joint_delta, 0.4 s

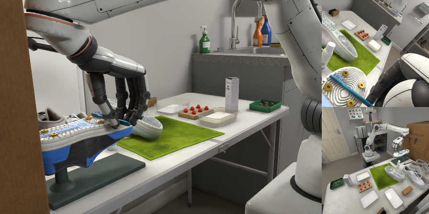R joints -53 25 80 -85 140 84, 455 304 865, 2 -16 -99, 7 -98 16, 2, tips 22 53 177, 30 76 178, 6 76 177, -18 73 173, -39 74 155. Torso joints 282. Base. Camera -112 767 1072, 66 -71 -24, -74 -67 -3

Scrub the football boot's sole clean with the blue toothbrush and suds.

R500500500500500500504t500498500i500503500m500502500r500502500l500502500 B500500500
